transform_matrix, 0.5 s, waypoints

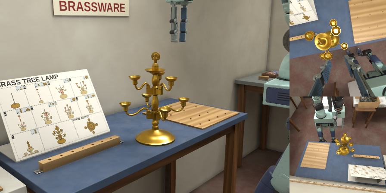R 399 269 407, 0 2 -100, -2 -100 -2, 45. Base. Camera -264 1295 460, 61 -76 -23, -78 -63 -1
matrix: 1.000 -0.022 -0.004 0.399 -0.022 -1.000 0.017 0.269 -0.004 -0.017 -1.000 0.407; gripper: 0.045
base: 0.000 0.000 0.000

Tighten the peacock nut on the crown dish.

done
